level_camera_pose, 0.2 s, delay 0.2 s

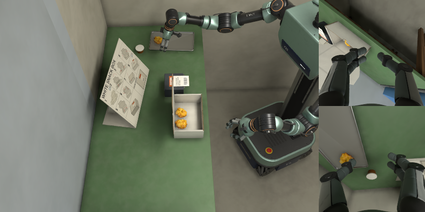R -57 1493 1446, -23 97 6, -19 2 -98, 74, tips 0 -46 145, 12 45 147, -12 45 147. L 274 1458 805, -54 79 28, 29 49 -82, 25, tips 0 22 145, 12 -20 147, -12 -20 147. Base. Camera 2368, -5 83 55, 100 6 0
R486873612477597506481502402074t500500500i500500500m500500500 L569864451446579528529549418025t500500500i500500500m500500500 B500500500

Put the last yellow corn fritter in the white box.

R480875635473596508473500404074 Lt500500499
